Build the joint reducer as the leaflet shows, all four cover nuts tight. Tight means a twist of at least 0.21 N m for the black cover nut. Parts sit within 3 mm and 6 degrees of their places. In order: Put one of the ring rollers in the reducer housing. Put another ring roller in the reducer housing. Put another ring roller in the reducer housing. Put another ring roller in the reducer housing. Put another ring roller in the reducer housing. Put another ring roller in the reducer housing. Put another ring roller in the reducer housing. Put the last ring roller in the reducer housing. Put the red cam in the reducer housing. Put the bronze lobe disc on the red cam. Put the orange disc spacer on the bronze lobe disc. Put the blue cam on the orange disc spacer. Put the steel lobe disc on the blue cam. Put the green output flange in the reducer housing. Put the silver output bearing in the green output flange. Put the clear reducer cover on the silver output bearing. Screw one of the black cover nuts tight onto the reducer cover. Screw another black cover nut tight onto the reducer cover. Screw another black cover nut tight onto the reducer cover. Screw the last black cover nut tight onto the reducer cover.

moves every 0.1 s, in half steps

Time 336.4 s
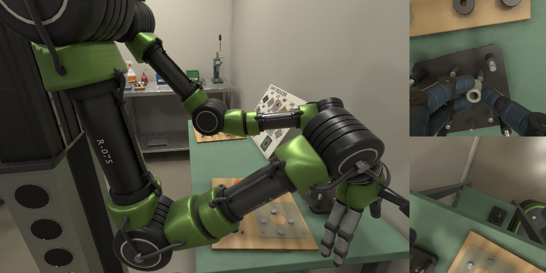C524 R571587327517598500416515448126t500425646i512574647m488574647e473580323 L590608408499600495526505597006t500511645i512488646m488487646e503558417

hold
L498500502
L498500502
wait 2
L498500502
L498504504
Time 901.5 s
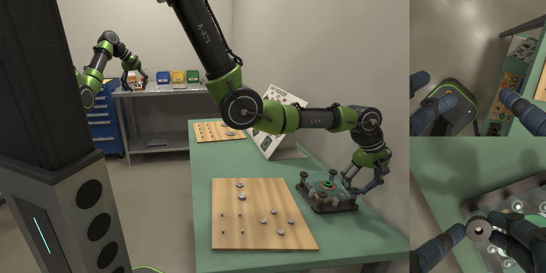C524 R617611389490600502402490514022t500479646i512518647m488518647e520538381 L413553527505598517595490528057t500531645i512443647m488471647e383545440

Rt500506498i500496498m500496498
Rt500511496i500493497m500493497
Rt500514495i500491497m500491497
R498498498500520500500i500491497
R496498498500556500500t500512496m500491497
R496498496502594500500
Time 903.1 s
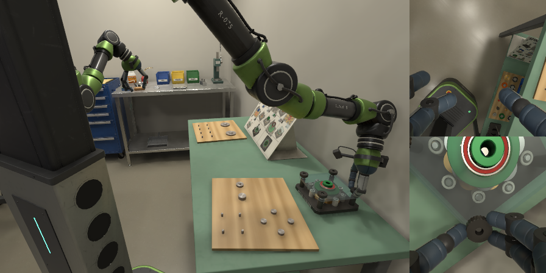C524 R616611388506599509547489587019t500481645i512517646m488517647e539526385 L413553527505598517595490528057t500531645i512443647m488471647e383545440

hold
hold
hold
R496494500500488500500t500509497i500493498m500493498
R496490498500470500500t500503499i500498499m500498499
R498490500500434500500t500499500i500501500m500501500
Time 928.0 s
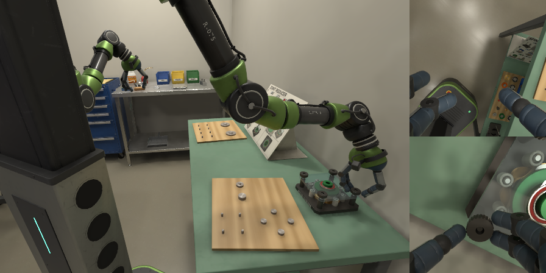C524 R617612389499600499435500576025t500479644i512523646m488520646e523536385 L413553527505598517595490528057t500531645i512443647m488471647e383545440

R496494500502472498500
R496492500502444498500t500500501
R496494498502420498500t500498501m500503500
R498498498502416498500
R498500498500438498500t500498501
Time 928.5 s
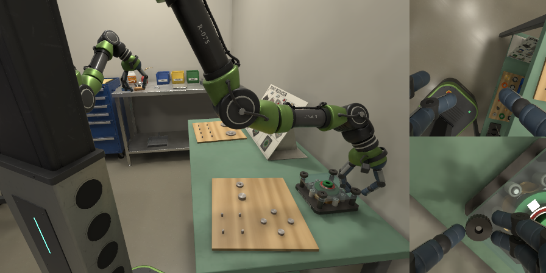C524 R617611389500600500411500546027t500478644i512523646m488521646e518539383 L413553527505598517595490528057t500531645i512443647m488471647e383545440

Rt500498501m500502501
Ri500501500
Rt500499500
R498498498t500499500
hold
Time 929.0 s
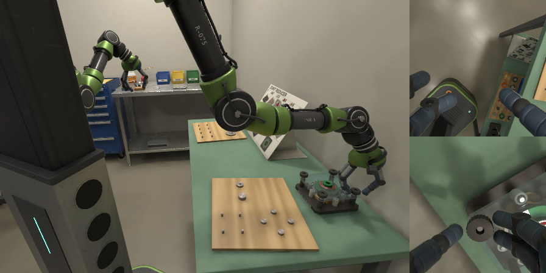C524 R617611389500600500406500533031t500475645i512524646m488524647e516540382 L413553527505598517595490528057t500531645i512443647m488471647e383545440

hold
R498500498
R498502498
R498502500
R498504500
hold
R498498498m500501500
hold
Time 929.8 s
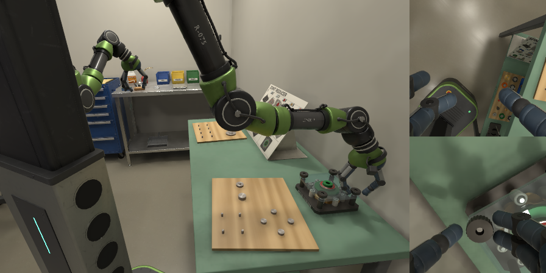C524 R617612389500600500406500533031t500475645i512524646m488523646e516540382 L413553527505598517595490528057t500531645i512443647m488471647e383545440

hold
hold
hold
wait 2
Rt500504500i500496500m500495500
R498498498
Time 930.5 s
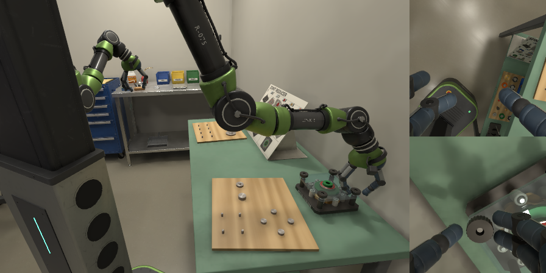C524 R617612389500600500406500533030t500476645i512523646m488523646e516540382 L413553527505598517595490528057t500531645i512443647m488471647e383545440

Rt500504500i500496500
Rt500504500i500496500m500495500
Rt500504500i500499500m500495500
Rt500504500i500501500m500501500
R498498498t500509496i500492497m500493497
Rt500518491i500484494m500485494
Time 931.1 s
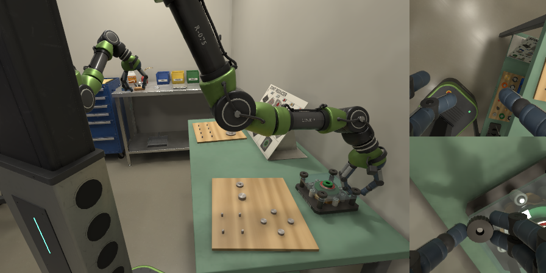C524 R617611389500600500406500533021t500482645i512520646m488519647e516540382 L413553527505598517595490528057t500531645i512443647m488471647e383545440

Rt500518491i500483494m500484494
R496496498500502500500m500484494
R496496498500510500500t500518493
R498496498500518500500t500518492m500484494
R498496498500526500500t500521490i500482493m500482493
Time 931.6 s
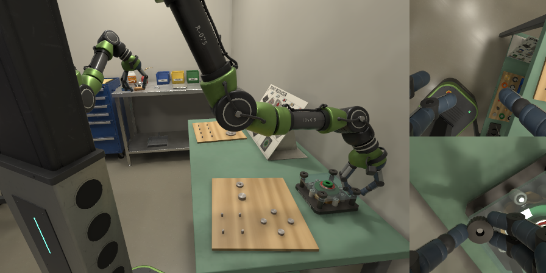C524 R617612389500600500407500538018t500483644i512518646m488517646e516540382 L413553527505598517595490528057t500531645i512443647m488471647e383545440

R498496498500528498500t500524488i500480492m500480492
R498496498500530498500t500525488i500479492m500479492
R498498498500498500500
hold
Rm500479491
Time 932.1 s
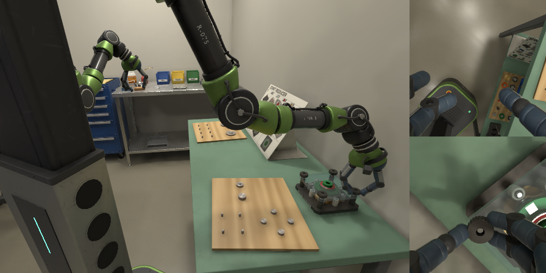C524 R617612389500600500411500545017t500483644i512518646m488517646e518539382 L413553527505598517595490528057t500531645i512443647m488471647e383545440

hold
hold
R498496498500510500500
R498496498500518500500
R498496500500524498500
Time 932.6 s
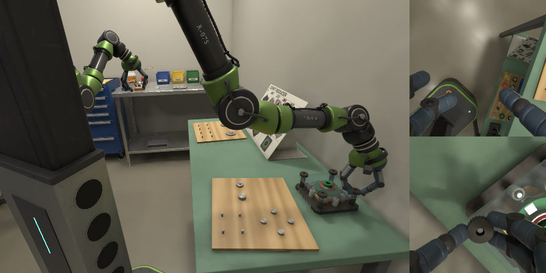C524 R617612389499600500412499548017t500483644i512518646m488517646e518539383 L413553527505598517595490528057t500531645i512443647m488471647e383545440

R498496500500526498500
R500496502500528498500
R498498498500496500500
hold
hold
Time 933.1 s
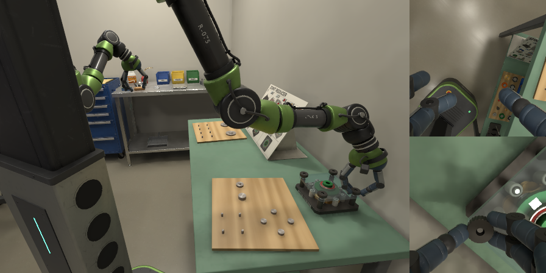C524 R617612389500600500415500553017t500483644i512518646m488517646e519539383 L413553527505598517595490528057t500531645i512443647m488471647e383545440

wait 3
Rt500518492i500484494m500485494
Rt500506498i500494499m500495499
Rt500499500i500501500m500501500
Rt500498500i500502500m500502500
Rt500497500i500503500m500503500
Ri500503500m500503500
Rt500498500
Rt500499500i500502500
hold
Ri500502500m500501500
hold
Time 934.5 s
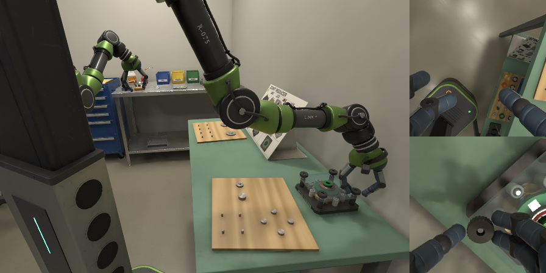C524 R617612388500600500415500552027t500478644i512523646m488521646e518539383 L413553527505598517595490528057t500531645i512443647m488471647e383545440

hold
R496496498t500502501i500496500m500496500
hold
Rt500503501
Rt500504500i500496500m500501500
Rt500499500i500496500
Rt500501500i500501500m500499500
Rt500511496i500493498m500491498
Rt500520492i500487495m500485495
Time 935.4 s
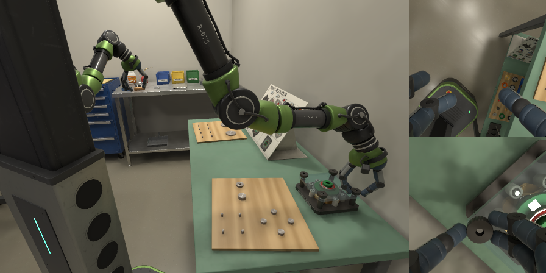C524 R617611388500600500415500552021t500481645i512519646m488519647e518539383 L413553527505598517595490528057t500531645i512443647m488471647e383545440

Rt500518492
Rt500519491i500486494m500485494
Rt500518492
Ri500486495
hold
R496496498500502500500
R498496500500510500500
R498496500500518500500t500519491i500485494m500484494
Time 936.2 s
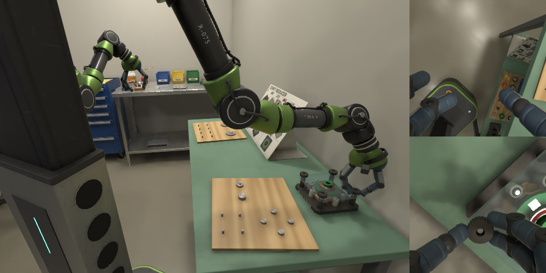C524 R617612388499600500416499554018t500483645i512518646m488518646e518539383 L413553527505598517595490528057t500531645i512443647m488471647e383545440

R498496500500524498500t500522490i500483493m500482493
R500496502500526498500t500524488i500481492m500480492
R500496502500526500500t500525487i500480492m500479491
R502496504500528500500
R502496504500528500500
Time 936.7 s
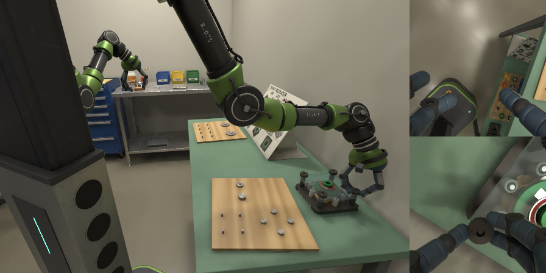C524 R617612388499600500427499569017t500483644i512517645m488518646e521538384 L413553527505598517595490528057t500531645i512443647m488471647e383545440

R504496504500528498500
R504496504500522498500
R504496506500516498500
R504496506500512498500
R504496506500512498500
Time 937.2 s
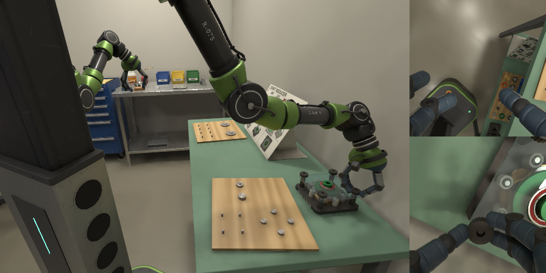C524 R617612388499600500437500577017t500483644i512517645m488519646e523536385 L413553527505598517595490528057t500531645i512443647m488471647e383545440

R504496504502512498500
R504496504502512500500
R500498500500498500500
hold
Rt500524488m500477490
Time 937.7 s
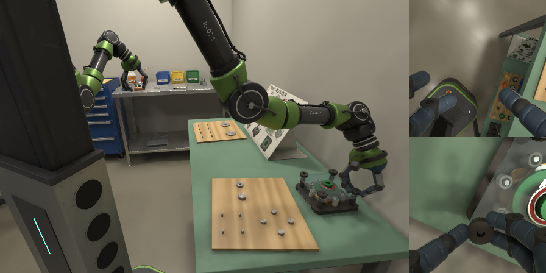C524 R617612388499600500437500578017t500483644i512517645m488518646e524536385 L413553527505598517595490528057t500531645i512443647m488471647e383545440

hold
hold
R498498498500500500500
hold
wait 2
R498498498500500500500
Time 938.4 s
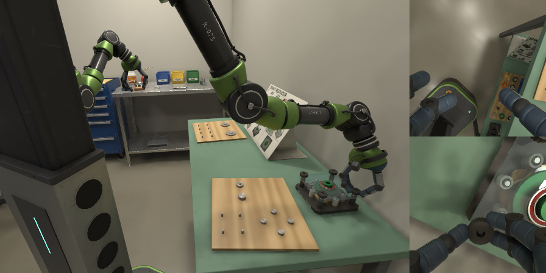C524 R617612388499600500436500577017t500483644i512517645m488519646e523537385 L413553527505598517595490528057t500531645i512443647m488471647e383545440

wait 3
Rt500520491i500485494m500481492
Rt500508497i500494498m500493498
Rt500499500i500501500m500501500
Rt500498500i500502500m500501500
Rt500497500i500503500m500502500
Rt500497500i500503500m500503500
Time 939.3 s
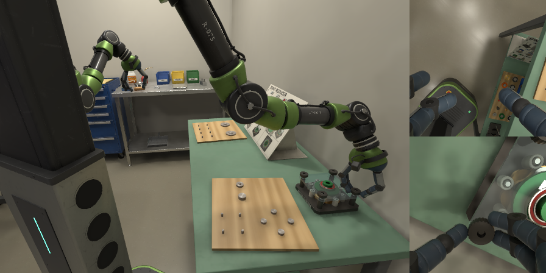C524 R617612388499600500436500577023t500480644i512520646m488522646e523537385 L413553527505598517595490528057t500531645i512443647m488471647e383545440

Rt500497500
Ri500502500
Ri500501500
hold
hold
Rm500502500
hold
R498498500500502498500
R498498500500504498500
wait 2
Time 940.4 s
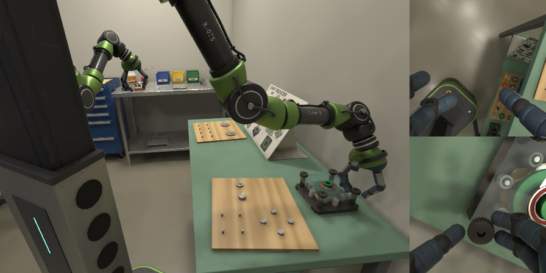C524 R617612388500600499437500578028t500478644i512522646m488525646e523537385 L413553527505598517595490528057t500531645i512443647m488471647e383545440

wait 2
R498498500
hold
R500498500
R500494500
R498484500
R496472502t500499500i500501500m500499500
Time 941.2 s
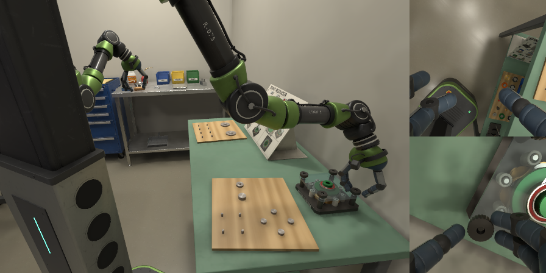C524 R617610388500600499438500578028t500478644i512522646m488525646e523537385 L413553527505598517595490528057t500531645i512443647m488471647e383545440

R495466518500492500500t500497500i500502500
R493462541500484500500t500497501m500500501
R489472573502472500500i500502501
R487482601502462500500
R486492613502458500500
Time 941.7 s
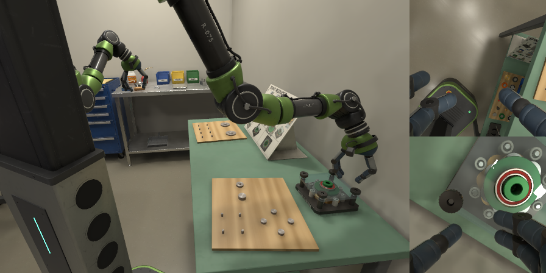C524 R616605401500600500425500566033t500475645i512525647m488525647e521538388 L413553527505598517595490528057t500531645i512443647m488471647e383545440

R486496609500458500500t500499500
R488498585500468498500
R492500559502478498500
R494500530502488500500
hold
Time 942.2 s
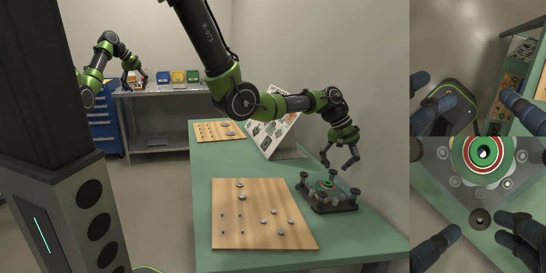C524 R614605416500600500414500551034t500474645i512525647m488525647e519537392 L413553527505598517595490528057t500531645i512443647m488471647e383545440

hold
R498498500
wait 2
R498500498
R498506496500500498500
R498514496
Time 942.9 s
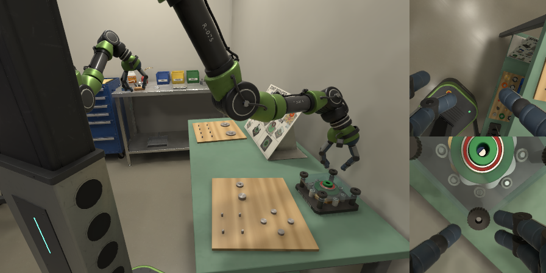C524 R614606416500600500414500551034t500474645i512525647m488525647e520537392 L413553527505598517595490528057t500531645i512443647m488471647e383545440

R496522498
R498524498
R498520500
R498514498
R498508498
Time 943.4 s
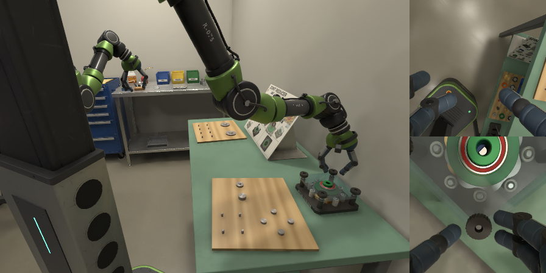C524 R614610416500600500414500551034t500474645i512525647m488525647e520537392 L413553527505598517595490528057t500531645i512443647m488471647e383545440

R498504498
hold
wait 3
R498500498
R498502498
hold
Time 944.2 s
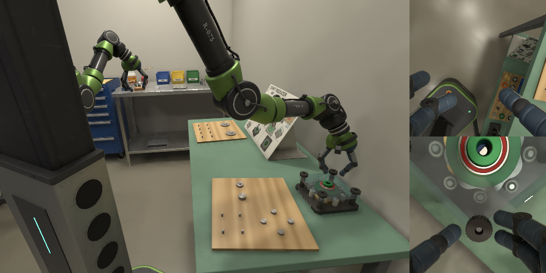C524 R614611416500600500414501551034t500474645i512525647m488525647e520537393 L413553527505598517595490528057t500531645i512443647m488471647e383545440

R498502500
R498502500
hold
R498504498
hold
R498498498
hold
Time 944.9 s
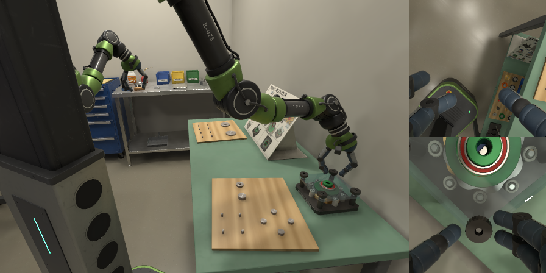C524 R614612416500600500414500551034t500474645i512525647m488525647e520537393 L413553527505598517595490528057t500531645i512443647m488471647e383545440

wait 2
Ri500501500
hold
Rt500504500i500495500m500494500
hold
R500498496t500504500m500494499
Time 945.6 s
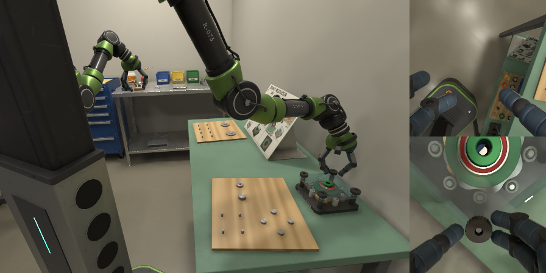C524 R614612416500600500414500551026t500477645i512521647m488520647e520537393 L413553527505598517595490528057t500531645i512443647m488471647e383545440

Rt500504500i500495500m500494499
Rt500504500i500495500m500494500
Rt500504500i500495500m500499500
Rt500501500i500498499m500498499
Rt500512496i500490497m500489496
Rt500521490i500482493m500481492
Rt500526486i500478490m500476490
Rt500525487
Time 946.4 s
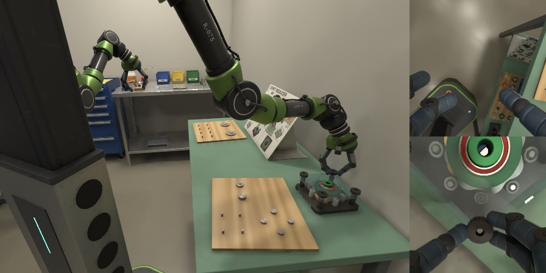C524 R614612416500600500414500551017t500483644i512517646m488517646e520537392 L413553527505598517595490528057t500531645i512443647m488471647e383545440

Ri500478491m500476490
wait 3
R498496500500510500500
R500496500500518500500
R500496502500524498500
R500496502500526498500
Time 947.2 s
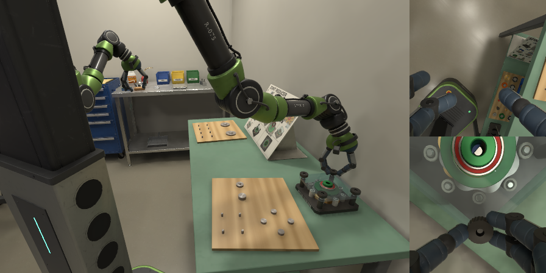C524 R614612416500600500419500559017t500483644i512517646m488517646e522536393 L413553527505598517595490528057t500531645i512443647m488471647e383545440

R502496502500528498500
R502496502500526500500
R502496502500522500500
R502496502500516498500
R502496502502512498500
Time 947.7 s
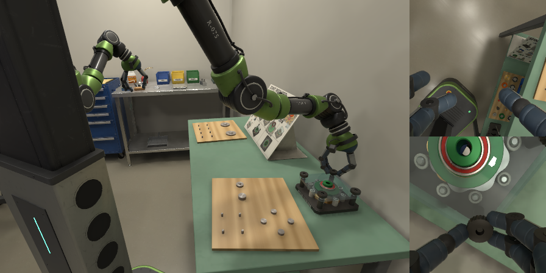C524 R614612416500600500429500570017t500483644i512518646m488516646e525534395 L413553527505598517595490528057t500531645i512443647m488471647e383545440

R502496502502512498500
R498498498500500500500
hold
hold
hold
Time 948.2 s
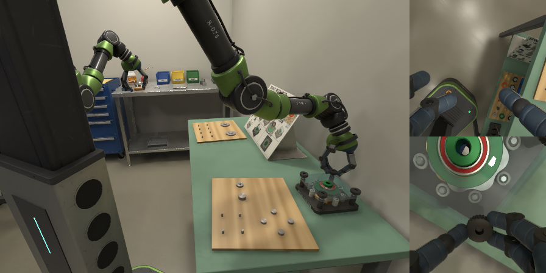C524 R614612416500600500428500570017t500483644i512518646m488516646e525534395 L413553527505598517595490528057t500531645i512443647m488471647e383545440

hold
R498498498500506498500
R498498498500510498500
R500498500500514500500
R500498500500516500500
hold
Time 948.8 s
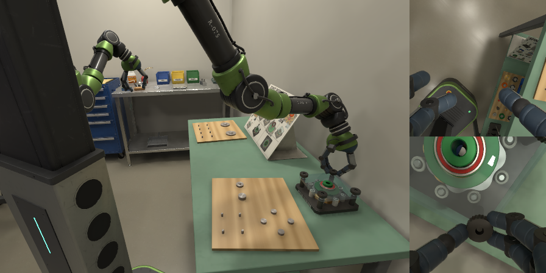C524 R614612416499600500432500574017t500483644i512518646m488516646e526533396 L413553527505598517595490528057t500531645i512443647m488471647e383545440

Ri500477490m500479491
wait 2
Rt500513495i500488496m500490496
Rt500499500i500499500m500499500
Rt500499500i500501500m500501500
Rt500498500i500502500m500502500
Rt500497500i500503500m500503500
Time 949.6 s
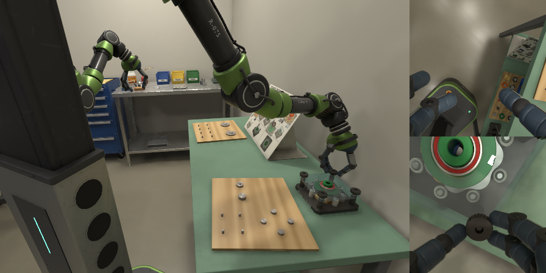C524 R614612416500600500435500576021t500480645i512521647m488517647e526533396 L413553527505598517595490528057t500531645i512443647m488471647e383545440

Rt500495500i500504500m500507500
Rt500495501i500504500m500508500
Rt500497501i500504500m500505500
hold
hold
Ri500502500
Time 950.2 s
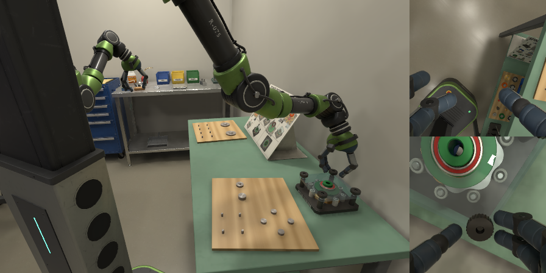C524 R614612416500600500435500576033t500475646i512525646m488524647e526533396 L413553527505598517595490528057t500531645i512443647m488471647e383545440

hold
Ri500501500
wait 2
Rt500499500
hold
R498496498
R498494498
R498488498i500499500
R496478498
R486468497
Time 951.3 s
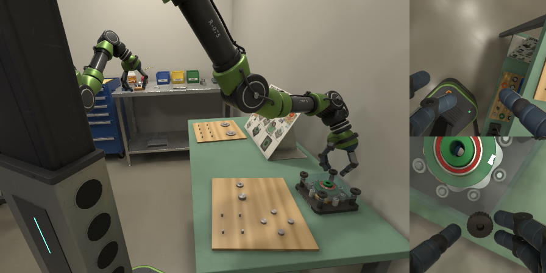C524 R614609416500600500435500576034t500474646i512525646m488524647e526533396 L413553527505598517595490528057t500531645i512443647m488471647e383545440

R466462496500496500500
R437468492500490500500
R405478489500484500500
R385490486500482500500
R383496484500482500500
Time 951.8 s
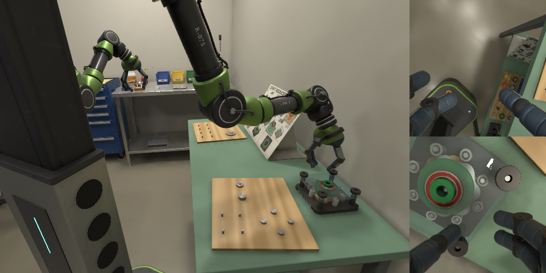C524 R599605414500600500429500570033t500474646i512525646m488524647e510541390 L413553527505598517595490528057t500531645i512443647m488471647e383545440

R399498487500484500500
R427500489500488500500
R455502493
hold
hold
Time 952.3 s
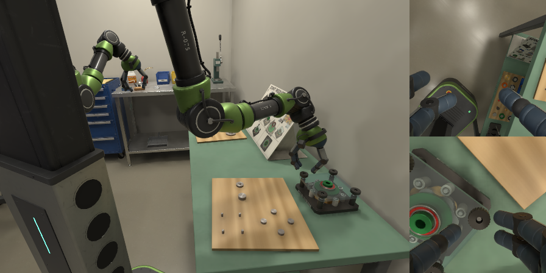C524 R586605413501600500424501565033t500474646i512525646m488524647e496545384 L413553527505598517595490528057t500531645i512443647m488471647e383545440

hold
hold
R498498498
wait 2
R498502500
R498508500500498500500
